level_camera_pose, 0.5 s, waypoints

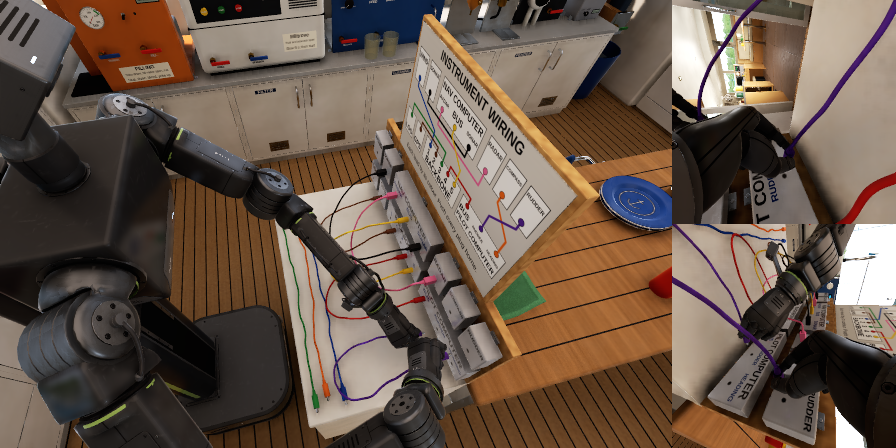R 194 682 155, 67 72 16, -23 0 97, 2, tips 13 30 105, 13 52 106, 6 38 53, -9 36 47, -19 36 43. L 175 796 236, 67 72 16, -23 0 97, 3, tips 9 -28 104, 13 -49 106, 6 -38 53, -9 -36 47, -18 -35 43. Base. Camera 1661, -1 82 58, 100 1 0
R549670289567572516477500597002t500500500i500500500m500500500r500500500l500500500 L544699309567572516477500597003t500500500i500500500m500500500r500500500l500500500 B500500500

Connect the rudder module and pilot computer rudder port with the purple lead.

R549670289567572516477500597000t501512496i502487496 L544699309567572516477500597000t502488496i503513495l501500500
